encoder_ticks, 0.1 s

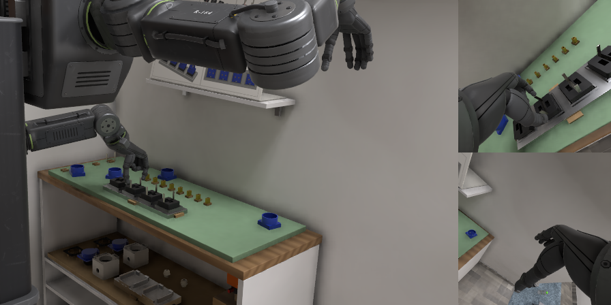R joints -61 82 87 124 85 -81 26, 400 -405 455, 0 0 -100, 100 0 0, 81, tips 13 -10 103, 18 89 104, 3 90 105, -11 90 102, -24 88 86. L joints -16 17 -11 119 1 -64 20, 397 202 71, 0 1 -100, -100 -1 0, 27, tips 12 -12 105, 12 -67 106, 6 -36 62, -8 -34 55, -18 -33 50. Torso joints 918. Base. Camera -501 -945 550, 72 64 -26, 68 -73 6
1355,2976,3043,3464,3016,1128,2348,81,13,-10,103,18,89,104,3,90,105,-11,90,102,-24,88,86,1871,2243,1924,3400,2057,1316,2278,27,12,-12,105,12,-67,106,6,-36,62,-8,-34,55,-18,-33,50,918,0,0,2048

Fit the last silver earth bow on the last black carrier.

1355,2976,3043,3464,3016,1128,2348,81,13,-10,103,18,89,104,3,90,105,-11,90,102,-24,88,86,1874,2246,1928,3424,2063,1289,2276,27,12,-12,105,12,-67,106,6,-37,62,-8,-34,55,-18,-33,49,918,0,0,2048
